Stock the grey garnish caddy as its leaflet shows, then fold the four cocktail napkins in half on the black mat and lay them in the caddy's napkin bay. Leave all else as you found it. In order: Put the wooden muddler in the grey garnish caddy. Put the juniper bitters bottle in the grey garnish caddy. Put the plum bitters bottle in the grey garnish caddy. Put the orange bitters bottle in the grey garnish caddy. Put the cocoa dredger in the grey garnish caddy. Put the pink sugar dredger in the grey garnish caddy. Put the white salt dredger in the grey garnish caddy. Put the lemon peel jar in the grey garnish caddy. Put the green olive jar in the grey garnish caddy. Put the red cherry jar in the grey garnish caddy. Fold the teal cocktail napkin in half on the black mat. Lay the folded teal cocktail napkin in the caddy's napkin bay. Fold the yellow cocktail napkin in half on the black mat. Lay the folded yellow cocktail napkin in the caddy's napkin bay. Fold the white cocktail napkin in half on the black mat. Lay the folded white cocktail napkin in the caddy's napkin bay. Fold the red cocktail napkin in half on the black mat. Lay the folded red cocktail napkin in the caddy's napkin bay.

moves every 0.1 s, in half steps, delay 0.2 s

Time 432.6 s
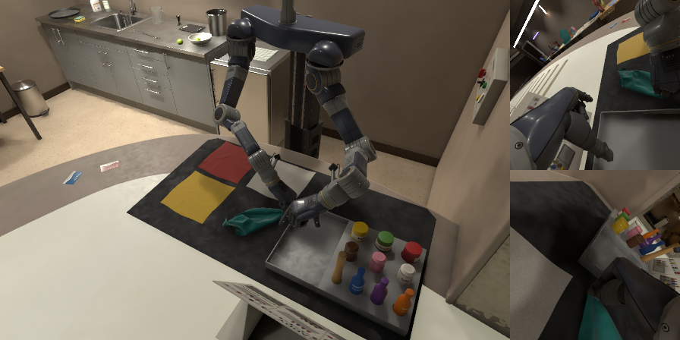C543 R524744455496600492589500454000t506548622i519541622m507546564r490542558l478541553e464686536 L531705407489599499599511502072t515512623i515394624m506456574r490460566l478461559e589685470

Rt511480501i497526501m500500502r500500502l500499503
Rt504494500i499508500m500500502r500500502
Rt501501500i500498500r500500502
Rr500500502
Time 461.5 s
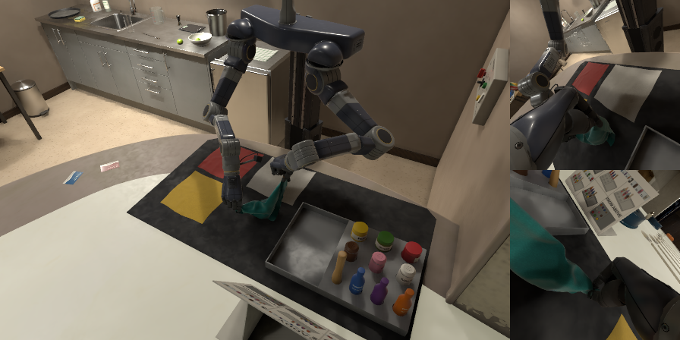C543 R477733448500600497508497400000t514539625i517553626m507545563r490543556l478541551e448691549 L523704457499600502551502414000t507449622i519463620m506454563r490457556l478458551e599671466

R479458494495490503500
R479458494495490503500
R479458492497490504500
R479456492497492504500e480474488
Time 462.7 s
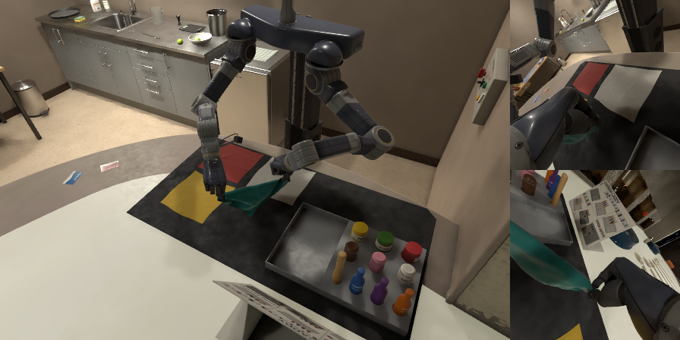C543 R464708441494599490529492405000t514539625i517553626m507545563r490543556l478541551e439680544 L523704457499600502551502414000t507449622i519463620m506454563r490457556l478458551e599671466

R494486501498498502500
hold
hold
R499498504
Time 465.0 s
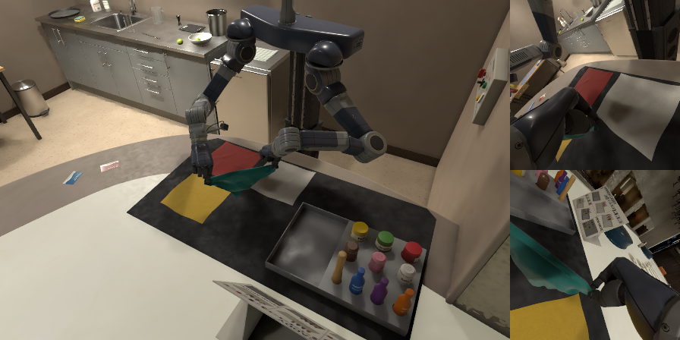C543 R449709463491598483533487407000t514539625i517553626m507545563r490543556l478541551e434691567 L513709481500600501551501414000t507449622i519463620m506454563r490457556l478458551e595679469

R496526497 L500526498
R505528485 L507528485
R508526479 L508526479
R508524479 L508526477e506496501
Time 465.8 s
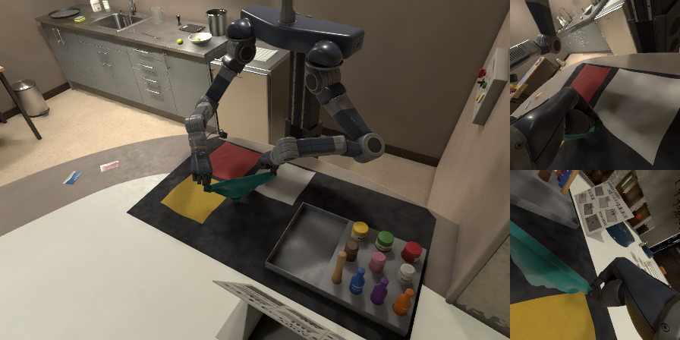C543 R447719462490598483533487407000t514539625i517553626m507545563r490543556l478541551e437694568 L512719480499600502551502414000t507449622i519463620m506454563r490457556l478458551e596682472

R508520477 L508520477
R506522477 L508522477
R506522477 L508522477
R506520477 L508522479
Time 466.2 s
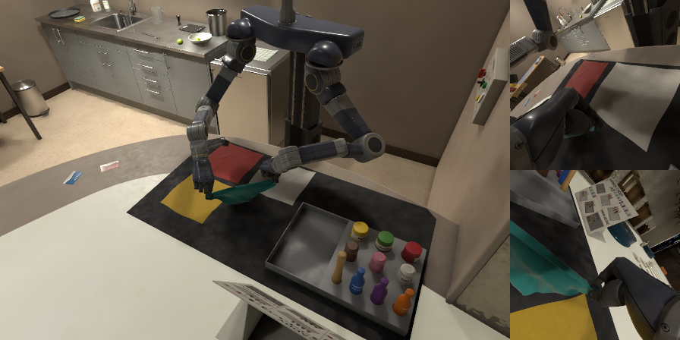C543 R449724456490598483533487407000t514539625i517553626m507545563r490543556l478541551e438693564 L514724474499600502551502414000t507449622i519463620m506454563r490457556l478458551e596682473

R508522479 L508522479
R508522479 L508524479
R506522479 L506524479
R506522479 L506524479
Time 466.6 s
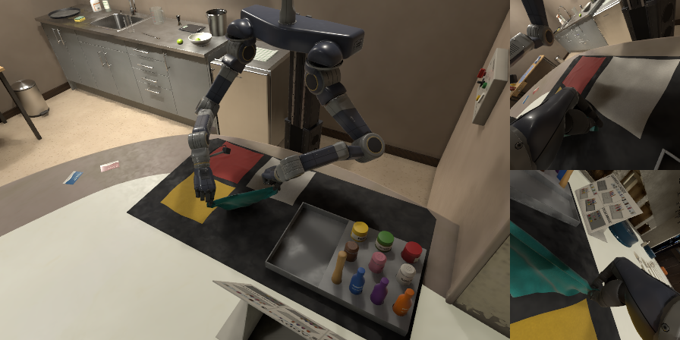C543 R451730450490598483533487407000t514539625i517553626m507545563r490543556l478541551e440691559 L516730468499600502551502414000t507449622i519463620m506454563r490457556l478458551e596683473

R508524481e504490480 L506524479
R508524481e504490480 L508524481
R506524481 L508522481
R506522481 L508522481
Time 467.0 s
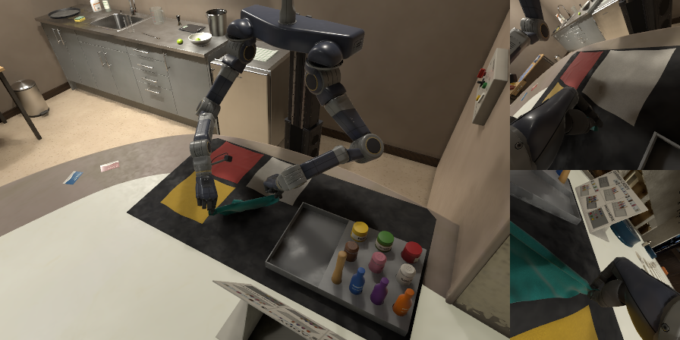C543 R452735445490598483533487407000t514539625i517553626m507545563r490543556l478541551e441689554 L517735462499600502551502414000t507449622i519463620m506454563r490457556l478458551e595683473

R505520483 L505522483
R505518485 L505518487
R504516489 L504514489498502500500
R503512493 L504512491
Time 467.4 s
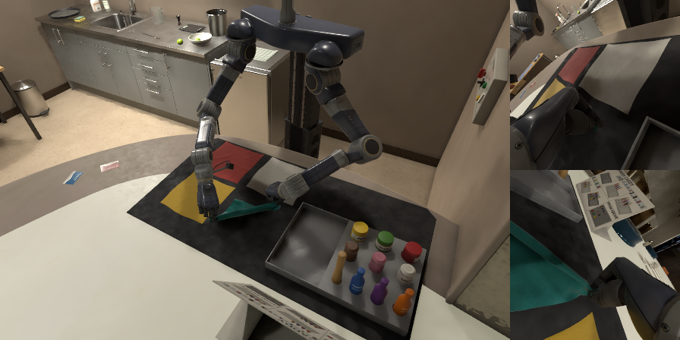C543 R454740440490598483533487407000t514539625i517553626m507545563r490543556l478541551e442688550 L518740458499600502552502414000t507449622i519463620m506454563r490457556l478458551e594684472

R503510494 L503510493
R503506494 L503508494
R501504496 L503504496
hold
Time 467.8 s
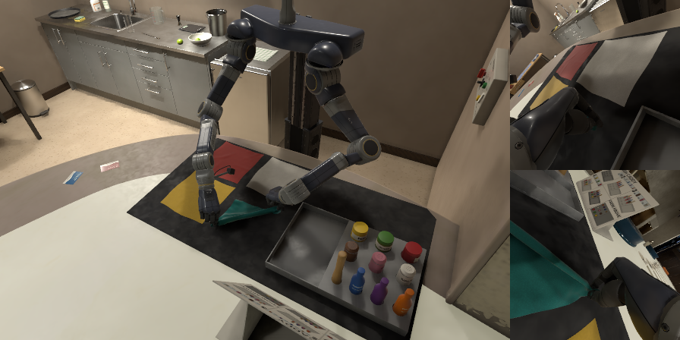C543 R455743437490598483533487407000t514539625i517553626m507545563r490543556l478541551e445687547 L519743455499600501551501414000t507449622i519463620m506454563r490457556l478458551e592684471

hold
hold
hold
Ri504477490
Rt503515494i502487494m500500503r500499502l500499501
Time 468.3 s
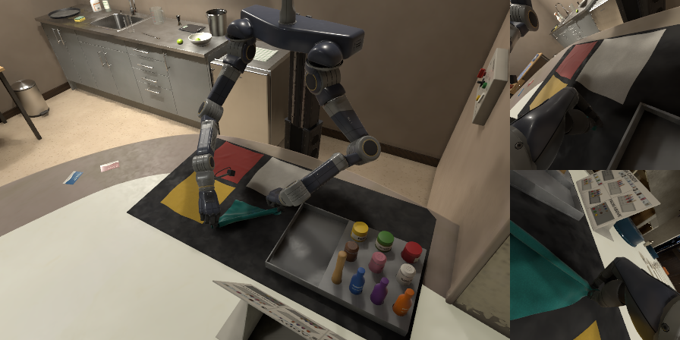C543 R455744437490598482533486407000t514539625i517553626m507545563r490543556l478541551e445687546 L519744455499600501551501414000t507449622i519463620m506454563r490457556l478458551e592684471

Rt502495498i500506499m500499506r500499503l501498505
Rt501481499i499519499m500499510r500498508l501497506
Rt501479500i499522500r500498507l501499506
Rm499500505l500500504
Rt500494500i499506500r500500502
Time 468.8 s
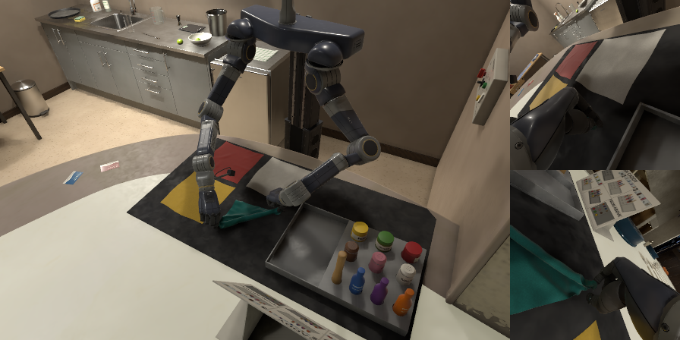C543 R454744437490598482533486407011t515528624i516564625m507544571r490541562l479539556e445687546 L519744455499600501551501414000t507449622i519463620m506454563r490457556l478458551e592684471

Rt500499500m500500501r500500502
Rr500500501l500500501
hold
hold
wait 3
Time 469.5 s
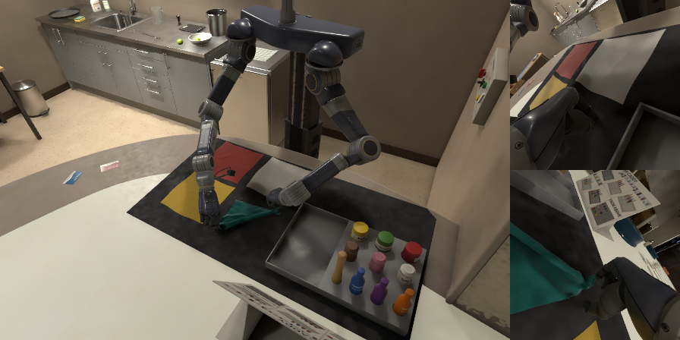C543 R454744437490598482533486407026t515519625i515575625m506544574r490540566l478539560e445687546 L519744455499600501551501414000t507449622i519463620m506454563r490457556l478458551e592684471

R501490504
R501482504
R499472504
R499466504
R503460507
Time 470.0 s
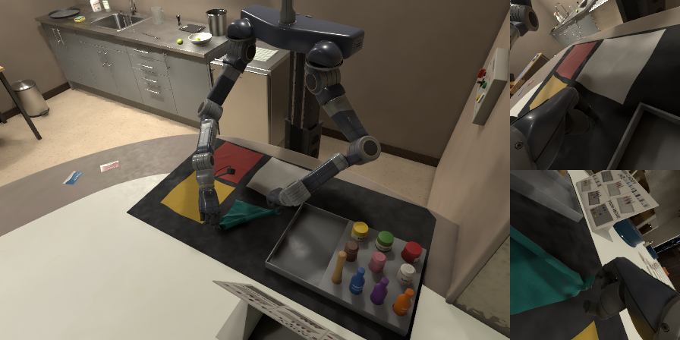C543 R455742437490598482533486407026t515519625i515575625m506544574r490540566l478539560e444687547 L519744455499600501551501414000t507449622i519463620m506454563r490457556l478458551e592684471

R506460511500502500500
R509468516500510500500
R512482521500518498500
R518492526499524494500
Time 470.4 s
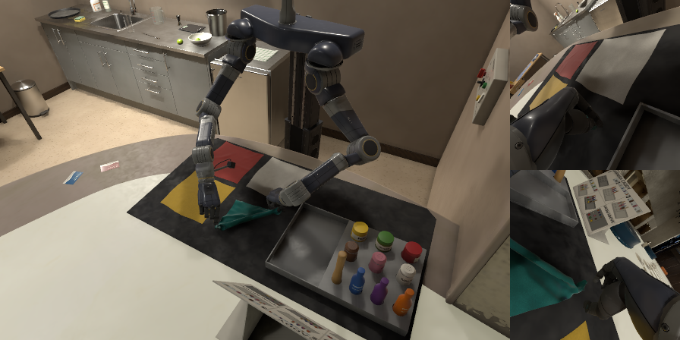C543 R455733438490598482532486406026t515519625i515575625m506544574r490540566l478539560e442686548 L519744455499600501551501414000t507449622i519463620m506454563r490457556l478458551e592684471

R519498530499528494500
R518500532501530494500e514524523
R520500534501532494500e517522519 Le501494494
R522502535499532496500
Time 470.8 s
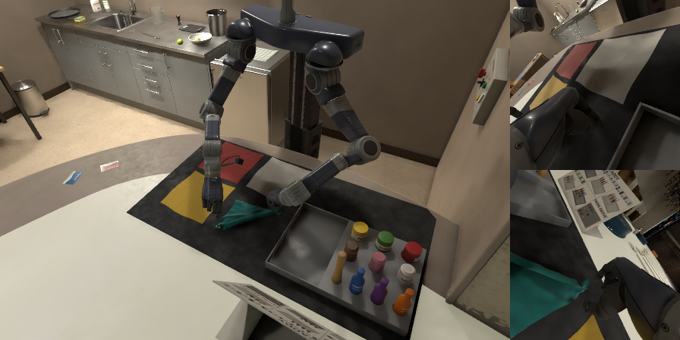C543 R459732443491598484513485402026t515519625i515575625m506544574r490540566l478539560e444691553 L519744455499600501551501414000t507449622i519463620m506454563r490457556l478458551e592684471

R524502533499530496500
R522502535501530494500
R522502535501530494500
R522502535501530494500 L499500504
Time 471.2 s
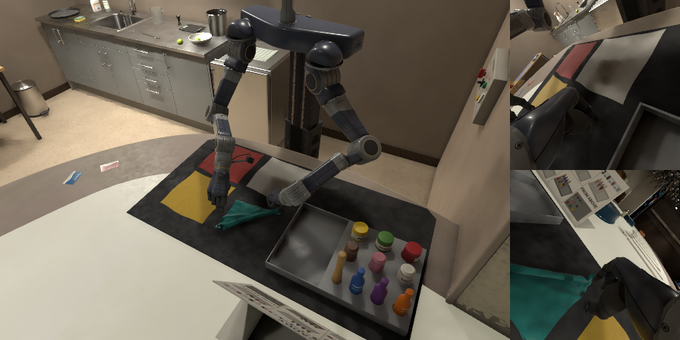C543 R464733451491599486486485402026t515519625i515575625m506544574r490540566l478539560e451698559 L519744455499600501551501414000t507449622i519463620m506454563r490457556l478458551e592683471

R522502535501530494500
R520502534499530496500
R520502532499528496500
R518506526501522496500
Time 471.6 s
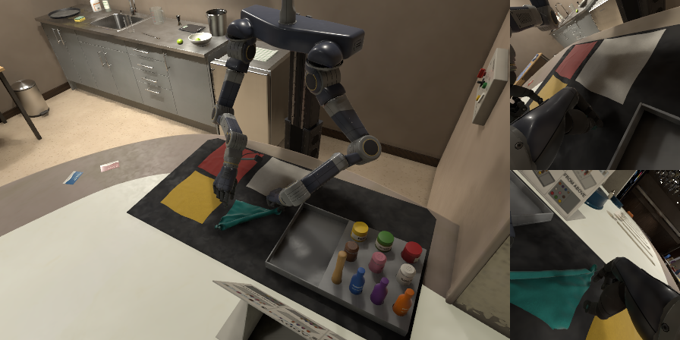C543 R469733457493599488466486407026t515519625i515575625m506544574r490540566l478539560e455701561 L519744455499600501551501414000t507449622i519463620m506454563r490457556l478458551e592683471

R511510518500516498500
R506516513500508498500
R502520509
R499518504
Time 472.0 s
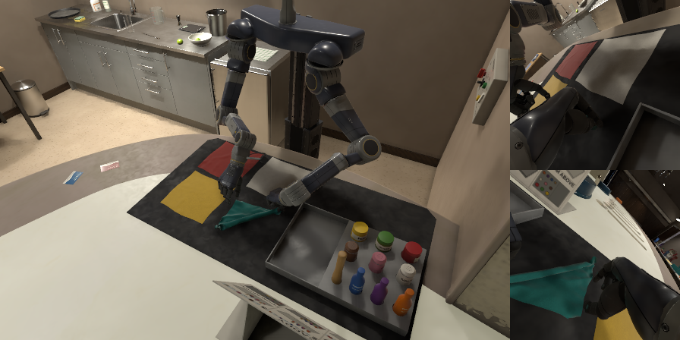C543 R472735462493599489452487413026t515519625i515575625m506544574r490540566l478539560e459703563 L519744455499600501551501414000t507449622i519463620m506454563r490457556l478458551e592683471

R500516502
R502512502
R502508502
hold
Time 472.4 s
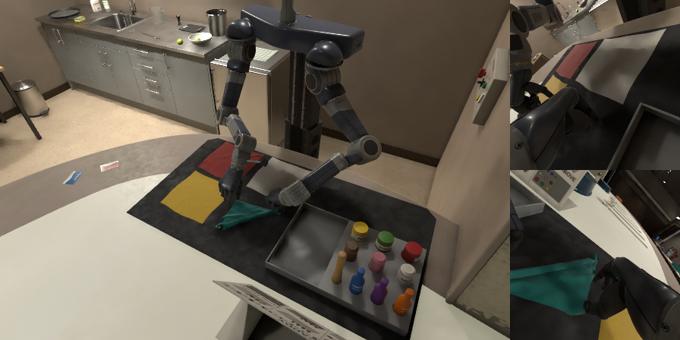C543 R472740462494599489452487413026t515519625i515575625m506544574r490540566l478539560e460704564 L519744455499600501551501414000t507449622i519463620m506454563r490457556l478458551e592683471

R499500504
hold
hold
R500504500504502499500
R500510498507502497500
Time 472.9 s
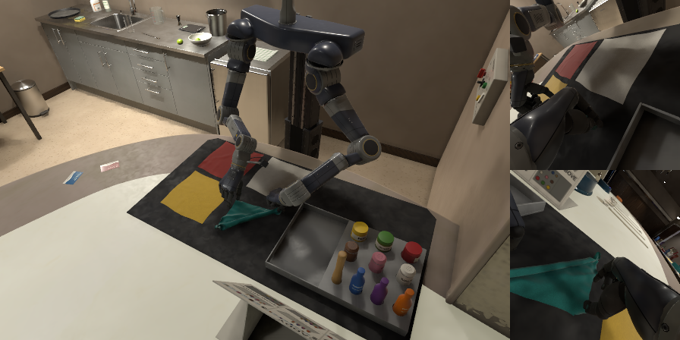C543 R472740462494599489452487413026t515519625i515575625m506544574r490540566l478539560e460704565 L519744455499600501551501414000t507449622i519463620m506454563r490457556l478458551e592683471

R501512496507500495500
R501512496507500495500
R502512498507500495500
R502512498507500495500
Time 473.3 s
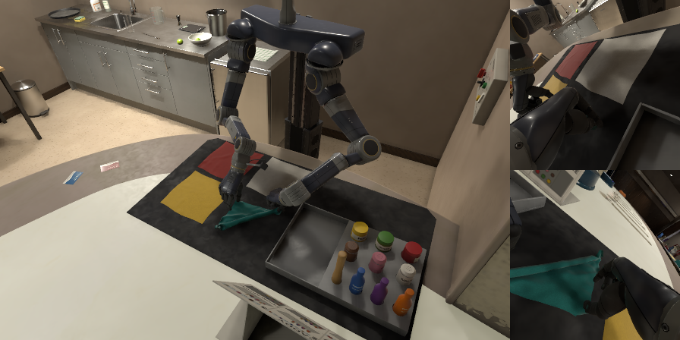C543 R472743461497600495451494413026t515519625i515575625m506544574r490540566l478539560e460703561 L519744455499600501551501414000t507449622i519463620m506454563r490457556l478458551e592683471

R500510498507500497500
R500508500507500497500
R500504502
R500500502
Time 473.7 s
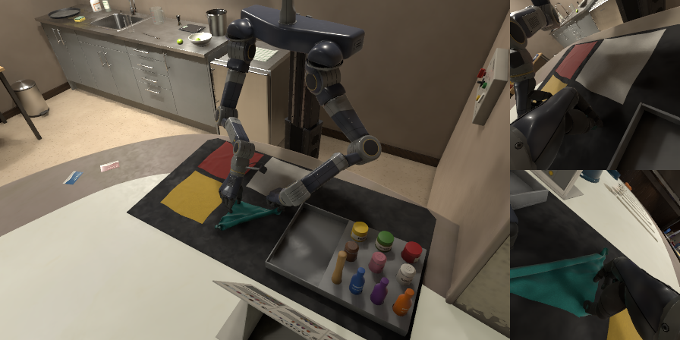C543 R473746460499600500451500413026t515519625i515575625m506544574r490540566l478539560e460701558 L519744455499600501551501414000t507449622i519463620m506454563r490457556l478458551e592683471

hold
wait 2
R500502502
R500504502
hold
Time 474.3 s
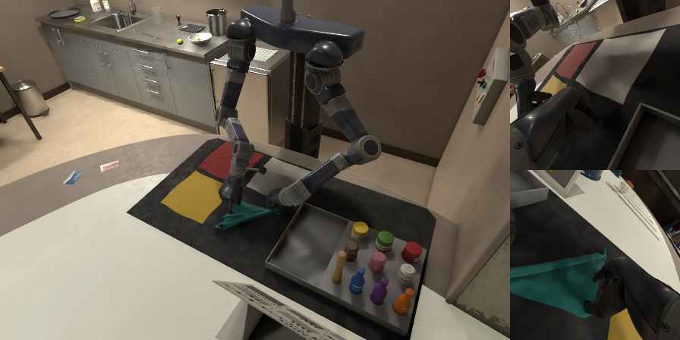C543 R473746460500600500451500413026t515519625i515575625m506544574r490540566l478539560e460701558 L519744455499600501551501414000t507449622i519463620m506454563r490457556l478458551e592683471

R499502504
R499504504t500501500
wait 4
Rt500505500i500495500
hold
R499504504t500506500i500495500
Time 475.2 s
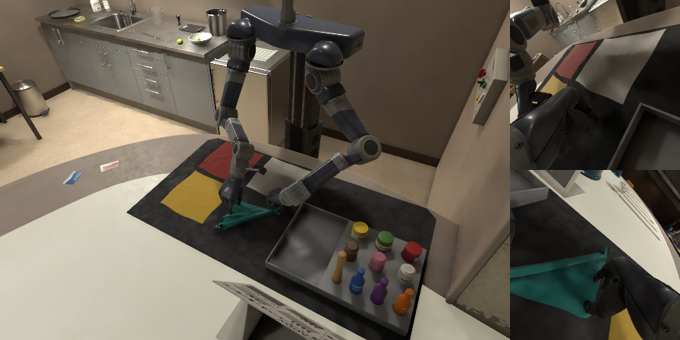C543 R473746460500600500451500413025t515519625i515574625m506544574r490540566l478539560e460701558 L519744455499600501551501414000t507449622i519463620m506454563r490457556l478458551e592683471

Rt500506500i500495500
Rt500506500i500495500
Rt500507499i500495500
Rt500502499i500494500
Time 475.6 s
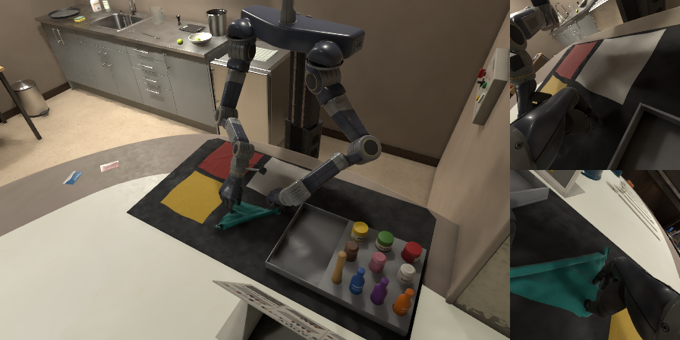C543 R473746460500600501451500413020t515521625i515569625m506544574r490540566l478539560e460701558 L519744455499600501551501414000t507449622i519463620m506454563r490457556l478458551e592683471

Ri500494500
Ri501494500
Ri501493500
Ri501493499
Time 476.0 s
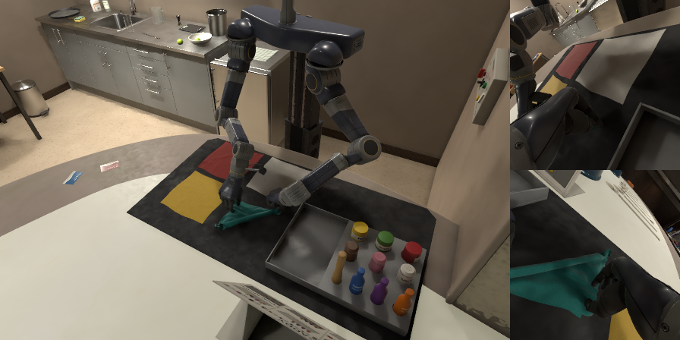C543 R473746460500600500451500413016t515522624i515563626m506544574r490540566l478539560e460701558 L519744455499600501551501414000t507449622i519463620m506454563r490457556l478458551e592683471

Ri501492499
R503506507i501491499
hold
R503508507i501491498
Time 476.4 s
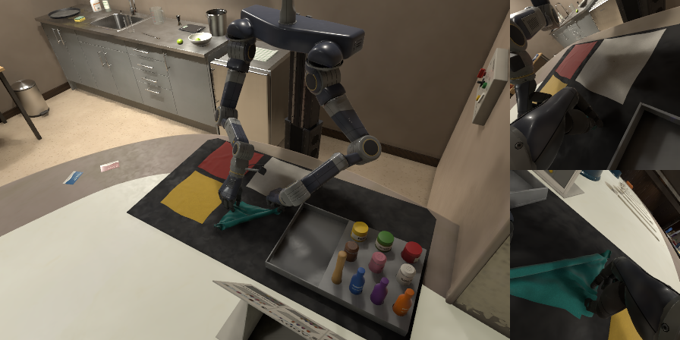C543 R472746460500600500451500413013t515523624i516558626m506544574r490540566l478539560e460701558 L519744455499600501551501414000t507449622i519463620m506454563r490457556l478458551e592683471

Ri501491498
R503508507i501491498
Ri501493498
Rt501506499i501495498
